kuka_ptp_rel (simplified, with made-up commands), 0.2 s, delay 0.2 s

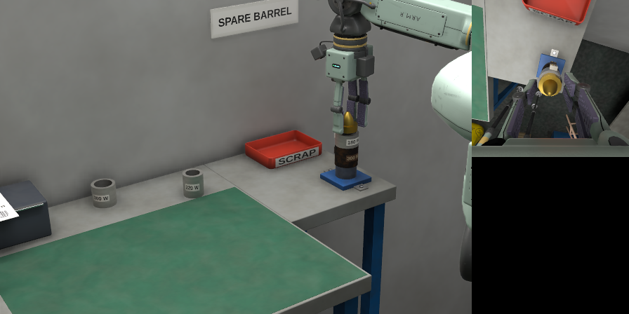R joints 59 116 -85 80 -65 99 7, 758 -150 130, 0 0 -100, 28 -96 0, 49. Torso joints 550. Base. Camera -351 740 668, 80 -46 -40, -51 -86 -3

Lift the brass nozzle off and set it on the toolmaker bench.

PTP_REL {A1 -0.18, A2 -0.04, A3 0.15, A4 0.01, A5 -0.40, A6 0.38, A7 25.62}
